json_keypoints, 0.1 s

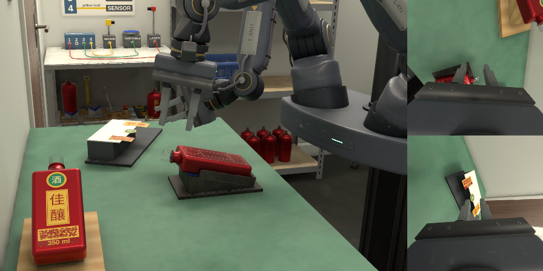R 549 -164 941, 69 -61 -39, 18 -38 91, 22. L 648 107 1010, 17 -4 -99, 81 -56 16, 40. Base. Camera 1059 929 1291, -47 -82 -32, -87 49 2
{"right": {"points": [466.2, -91.2, 987.8, 545.6, -155.9, 921.8, 553.1, -171.8, 959.8]}, "left": {"points": [627.5, 111.5, 1128.6, 672.0, 90.2, 1015.1, 623.1, 123.7, 1005.6]}, "base": [0.0, 0.0, 0.000]}

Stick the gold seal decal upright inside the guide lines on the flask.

{"right": {"points": [460.4, -108.3, 972.1, 546.1, -177.6, 920.3, 551.9, -187.7, 960.6]}, "left": {"points": [618.2, 60.1, 1117.8, 669.0, 41.8, 1006.5, 615.8, 66.9, 994.3]}, "base": [0.0, -0.1, 0.000]}
